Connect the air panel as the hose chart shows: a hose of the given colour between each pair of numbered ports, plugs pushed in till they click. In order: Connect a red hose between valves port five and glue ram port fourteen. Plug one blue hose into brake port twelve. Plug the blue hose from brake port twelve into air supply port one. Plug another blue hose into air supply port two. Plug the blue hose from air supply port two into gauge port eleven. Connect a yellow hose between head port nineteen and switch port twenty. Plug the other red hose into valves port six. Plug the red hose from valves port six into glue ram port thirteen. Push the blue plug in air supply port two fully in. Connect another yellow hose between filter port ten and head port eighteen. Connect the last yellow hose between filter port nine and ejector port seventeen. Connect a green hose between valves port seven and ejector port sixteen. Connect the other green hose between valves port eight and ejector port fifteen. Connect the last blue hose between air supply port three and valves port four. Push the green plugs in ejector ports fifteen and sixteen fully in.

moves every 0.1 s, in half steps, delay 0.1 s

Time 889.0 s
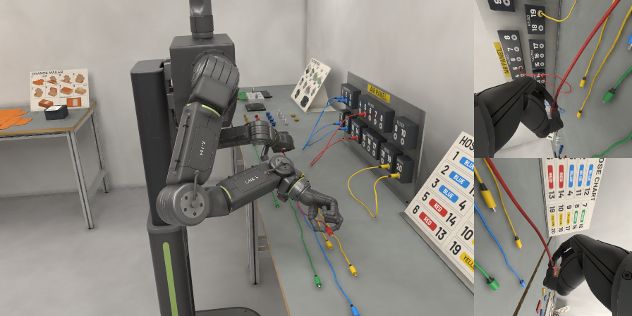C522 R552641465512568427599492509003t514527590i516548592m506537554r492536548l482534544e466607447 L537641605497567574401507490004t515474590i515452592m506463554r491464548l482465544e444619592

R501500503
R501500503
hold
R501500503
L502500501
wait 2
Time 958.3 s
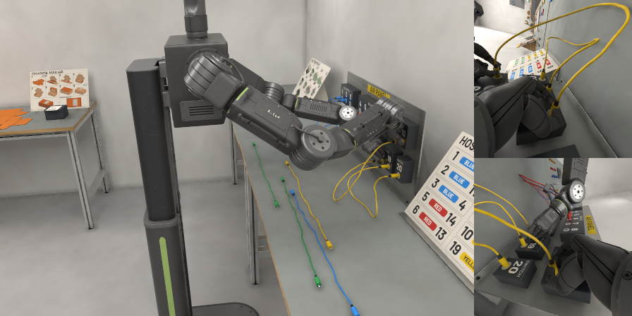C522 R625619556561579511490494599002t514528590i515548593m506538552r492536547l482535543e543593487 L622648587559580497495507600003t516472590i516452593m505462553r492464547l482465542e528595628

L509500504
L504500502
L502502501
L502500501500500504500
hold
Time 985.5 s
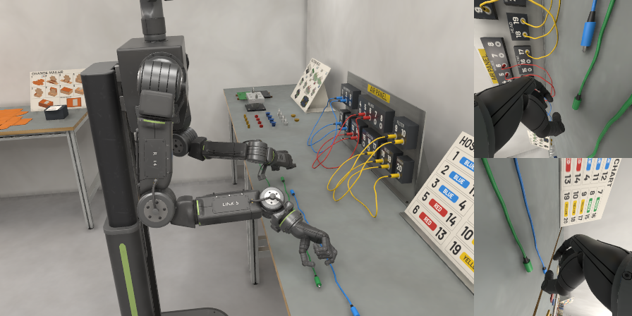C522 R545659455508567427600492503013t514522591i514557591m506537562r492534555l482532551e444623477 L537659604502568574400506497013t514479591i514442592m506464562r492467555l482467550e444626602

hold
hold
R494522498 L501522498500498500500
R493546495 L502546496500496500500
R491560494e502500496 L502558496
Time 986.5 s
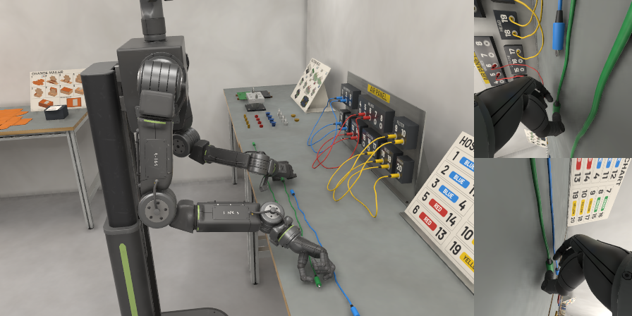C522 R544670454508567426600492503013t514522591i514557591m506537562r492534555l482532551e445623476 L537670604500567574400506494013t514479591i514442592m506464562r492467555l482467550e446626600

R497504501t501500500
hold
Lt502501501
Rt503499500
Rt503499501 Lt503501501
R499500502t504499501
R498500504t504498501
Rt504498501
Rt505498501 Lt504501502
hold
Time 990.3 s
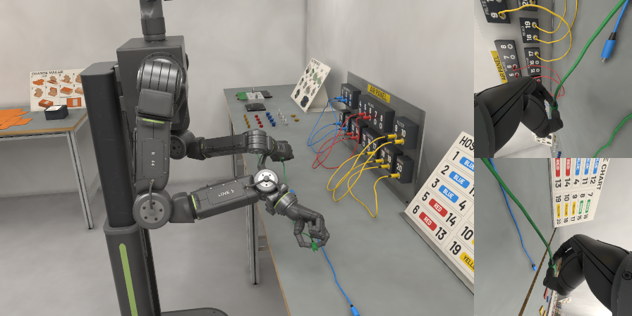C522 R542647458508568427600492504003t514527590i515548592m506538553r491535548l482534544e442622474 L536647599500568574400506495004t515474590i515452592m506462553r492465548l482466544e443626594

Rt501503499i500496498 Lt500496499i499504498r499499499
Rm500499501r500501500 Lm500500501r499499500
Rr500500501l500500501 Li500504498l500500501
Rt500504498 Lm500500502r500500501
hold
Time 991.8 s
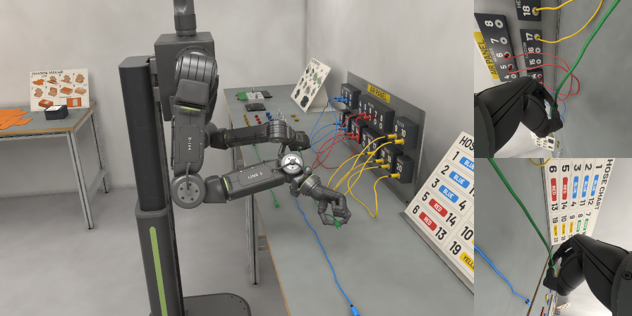C522 R563647484508567427600492504003t514527590i516548592m506537554r492535548l481535544e461622496 L557647625500567574400506494004t514473591i515452592m506462555r491464549l481465544e462626616

B529529500
B520519500
B510509500
R494500493 L494496493
hold
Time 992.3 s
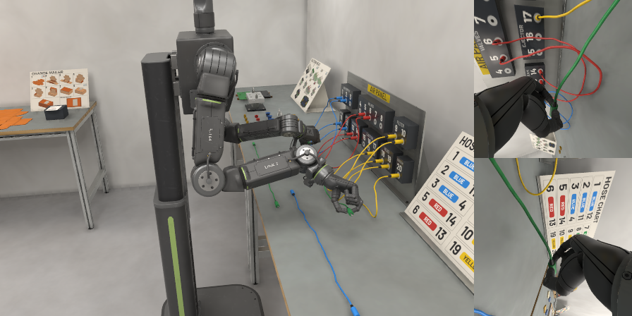C522 R573647496508567426600492504003t514527590i516548592m506537554r492535548l481535544e473622510 L567647637500568574400506494004t514473591i515452592m506462555r491464549l481465544e474626631

hold
hold
hold
hold
hold
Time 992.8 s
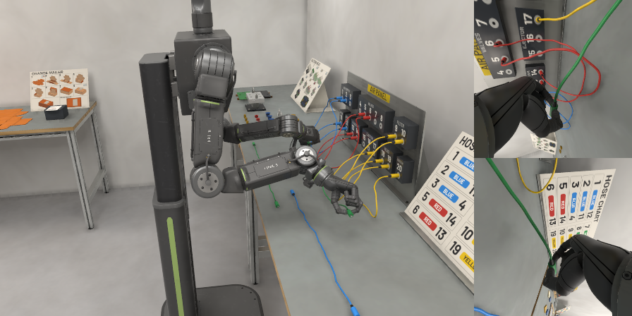C522 R573647495508567427600492504003t514527590i516548592m506537554r492535548l481535544e473622510 L567647636500567574400506494004t514473591i515452592m506462555r491464549l481465544e474626630

hold
hold
hold
hold
R501492513500494500500 L501498498500506500500
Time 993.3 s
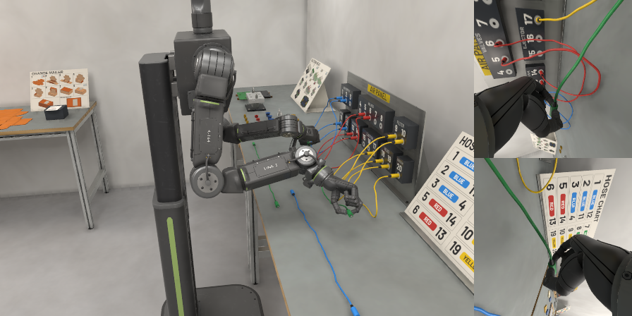C522 R572647495508568427600492504003t514527590i516548592m506537554r492535548l481535544e473622510 L567647636500567574400506494004t514473591i515452592m506462555r491464549l481465544e474626631

R501486529500486500500 L500496494499514502500
R505476552501474503500 L505492489497524501500
R507468572501462503500 L509490484497534503500
R512460587503454503500 L512488481495542502500
R513458594503450503500t500505498i501495497 L513488479497546503500
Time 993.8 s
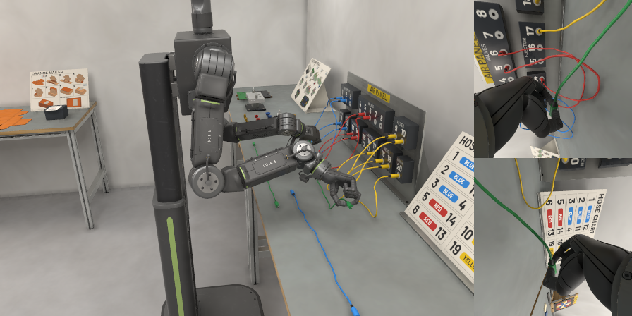C522 R574643503518568429598493518003t514527590i516548592m506537554r492535548l481535544e473622509 L568646634509568573400505508004t514473591i515452592m506462555r491464549l481465544e473626633

R515456597503450503500t500506498i501494497l501500499 L514488477497548503500t500496498
R513456596503450503500m500501499r500501499 L514488477495548502500t500495497i501505497
R513454596505448504500t501507497i501493496l500500499 L514488477495548502500t500494497i501506496m500500499r500500499l501500499e511494574
R515454597505448504500t501508497i501492496 L515486480495548502500t500493497i501507496
R515454597505448504500t501508496i501492495 L515488480495548502500t501492497i502508496l500500499
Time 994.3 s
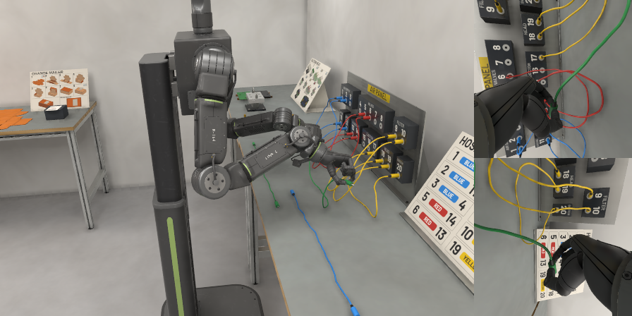C522 R578635522539570440587495550003t514527590i516548592m506538553r492536547l482535543e476620504 L572644629530570565408504539003t514473590i515452592m506462554r491464548l482465544e473625643

R515456597503448503500t501509496i501491495 L515488480494550504500t501491496i502508495m500500499r500499499
R515454597503448503500 L515488480496550505500
R515454597505448504500 L515486480496548505500
R516454597505448504500 L515488478496548505500
R516454597505448504500 L517488479494548504500
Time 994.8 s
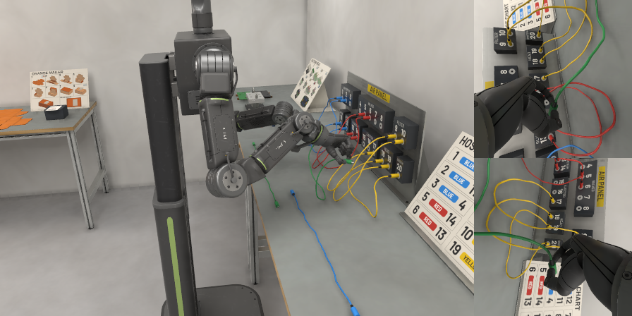C522 R582626542555572457565496576003t513527590i515548592m506538553r492536547l481535543e487619499 L576642624547573550425502567003t513473590i517453592m506462553r491464547l481465543e477623657

R517454596503448503500 L517488479494548504500
R517454596503448503500 L516486481494548504500
R517454596505448504500 L516488481494548504500
R517454596504448506500 L518488482494548504500
R520458593504448506500 L525492482494548504500
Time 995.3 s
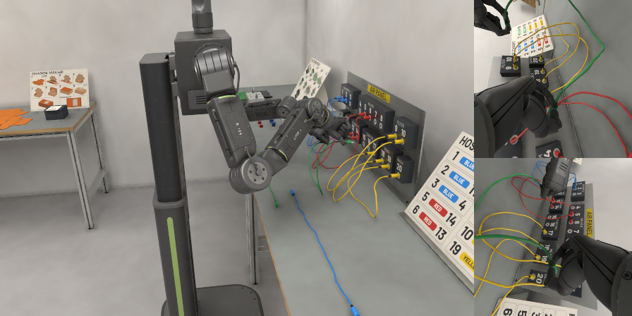C522 R585618562564574479535496594003t513527590i515548592m506538553r492536547l481535543e503615499 L580639619558575530451503587002t513473590i517453592m506462553r491464547l481465543e485617670

R526464589505450504500 L537496485495546502500
R539480574505454504500 L561510493497542503500
R550496562505458504500 L590524498497538503500
R558510549504462502500 L611534504497534503500t503492497i500508496
R561516540504468502500 L621538506495530502500
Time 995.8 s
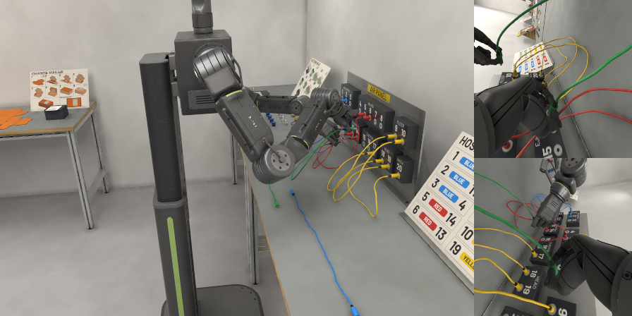C522 R592614578564577501504495600003t513527590i516547592m506538553r492536547l481535543e520610503 L591642616563577510479504598002t513472590i517453592m506462553r491464547l481465543e499608678

R556514532504476502500 L613536509496520500500
R548508526502484501500 L598530510497512501500i502509495
R534504518 L568520508498506499500
R520500510 L543512505
R510498506t502508497i501492496 L523506501
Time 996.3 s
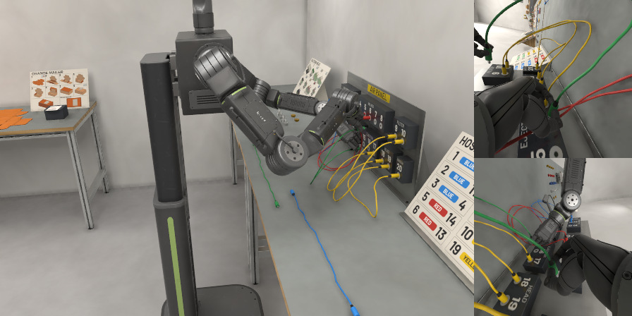C522 R602616584563577510491494599003t513527590i516547592m506538553r492536547l481535543e529606508 L610648617562578501490506599003t514473590i516453592m506462553r491464547l481465543e517600672

Rt502505498i501495497 L513504501t501492497i500508496
R502498501t502504499i501496498 Lt501495498i500505497
Rm500499501r500499501l501500501 Lt501496499i501505498
L500498500i501505498m500500501r500501501l501500501
hold
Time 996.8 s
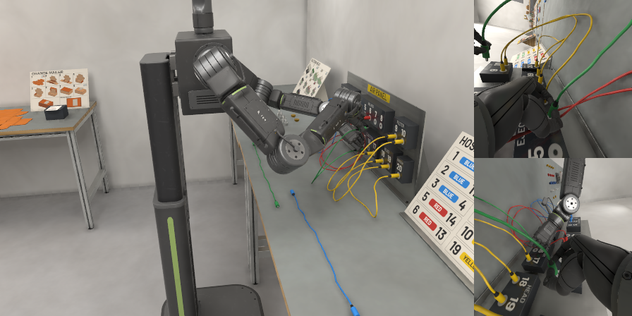C522 R604616585563577511490494599003t514527590i516548592m506538554r492536548l482535543e530605509 L614649617563578501491507599003t514473590i516453592m506462553r491464547l481465543e519600669

hold
L508498501501500507500
L515496500500500511500
L518494499500500511500
L515496500
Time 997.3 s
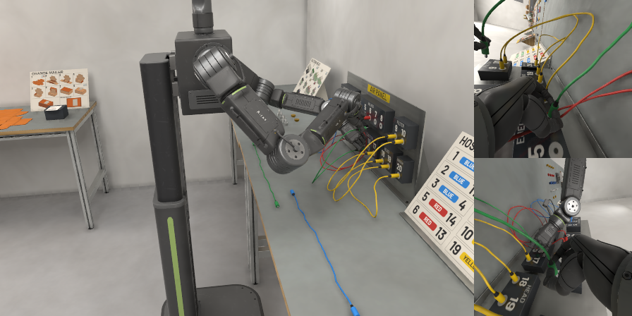C522 R604616585563577511490494599003t514527590i516548592m506537554r492535548l482535544e530605509 L615649618560580501491506599003t514474591i515453592m506462554r492465548l482465544e521599668

L513496501
R497498501 L508498501499500502500
Lt501494498m500500501
Li501506497
Lt500492497i501507496m500500499
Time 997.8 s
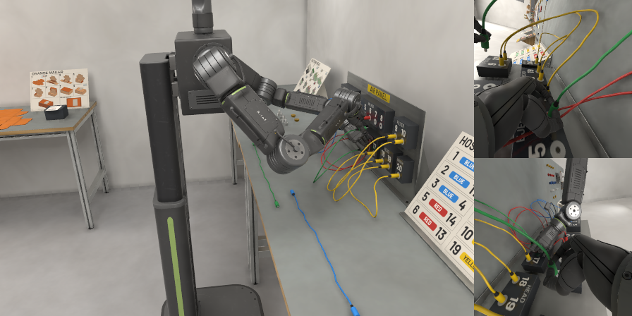C522 R604616585563577511490494599003t514527590i516548592m506537554r492535548l482535544e530605509 L617649617559581501490506599003t515474591i516453592m506463554r492465548l482465544e523598666

Lt501492497i502508496r500499499l500500499
Lt501491496i502509495
Lt501490496
Li500509495
Lt501486493i501513491
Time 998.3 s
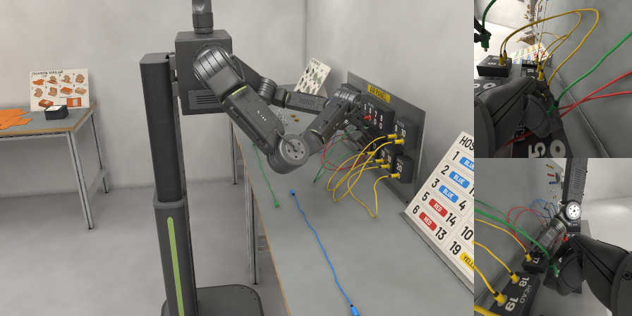C522 R604616585563577511490494599003t514527590i516548592m506537554r492535548l482535544e530605509 L617649618559581501490506599003t515473590i517453592m506463553r492464547l482465543e524598665

Lt503480488i504519486
Lt503478487i505520484
hold
Li505521484
Lt503478486
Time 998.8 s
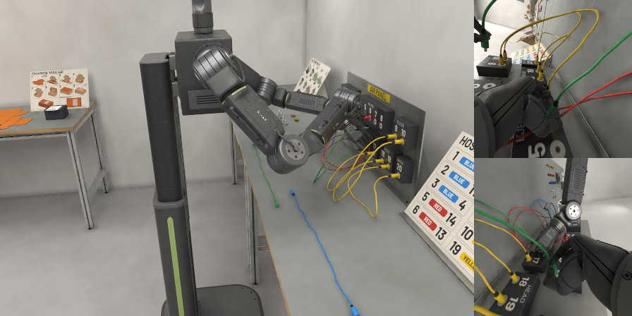C522 R604616585563577511490494599003t514527590i516548592m506537554r492535548l482535544e530605509 L617649618558581501490506599002t514473590i515453592m506463553r492464547l482465543e524598665

L502496501
L502494501
L504492502
L506494502
L509494504
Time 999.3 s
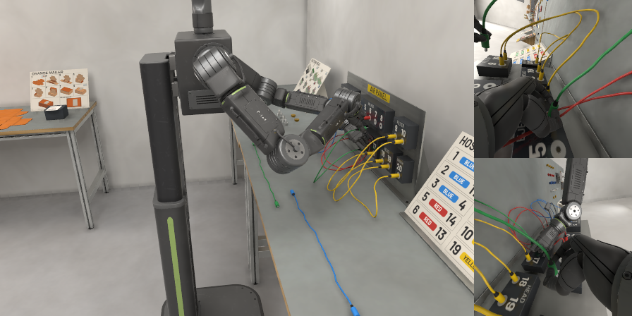C522 R604616585563577511490494599003t514527590i516548592m506537554r492535548l482535544e530605509 L617649618558581501490506599002t514472591i515453593m506463553r492464547l482465543e524598665

L511494505
L511494505
L513496505
L515496506
L517496507
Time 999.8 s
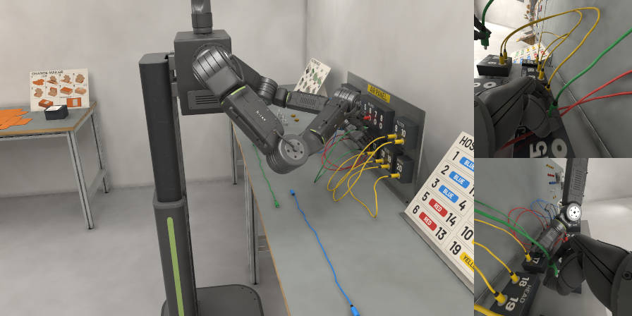C522 R604616585563577511490494599003t514527590i516548592m506537554r492535548l482535544e530605509 L618649618559581501490506599002t515472590i516452593m506463553r492464547l482465543e524598664

L517496507
L519496508
L520496508
hold
L516496509
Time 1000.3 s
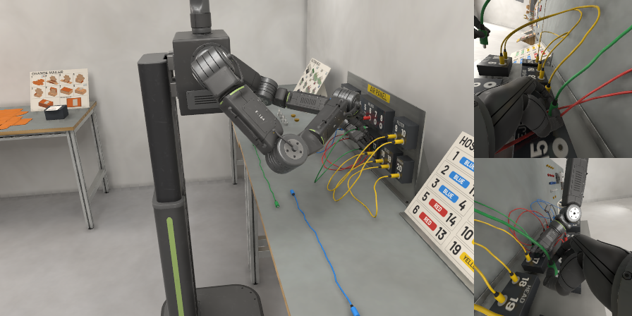C522 R603616585563577511490494599003t514527590i516548592m506537554r492535548l482535544e530605509 L619649618560580501491506599002t516472590i516452593m506463553r492464547l482465542e525597663

L507496505
L501496503
Rt500505498m500500501
hold
hold
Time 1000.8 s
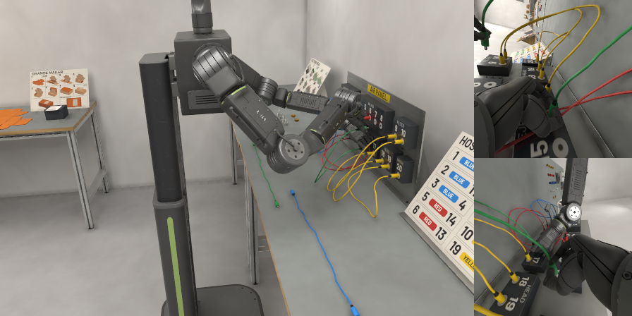C522 R604616585563577511490494599003t514527590i516548592m506537554r492535548l482535544e530605509 L619649618560580501491506599002t516472590i515452593m506463553r492464547l482465542e525598664

hold
hold
L499496502
L495496502
L490496503t502478486i505522482
L487496501
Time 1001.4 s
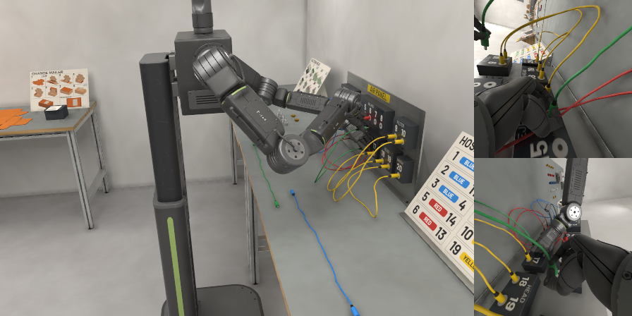C522 R604616585563577511490494599003t513527590i516548592m506537555r492535548l482535544e530605509 L619649618559580501490506599001t515472590i515452593m506463553r492464547l482465542e524598665

L485496500
L481494499
L479494498
L477494497
hold
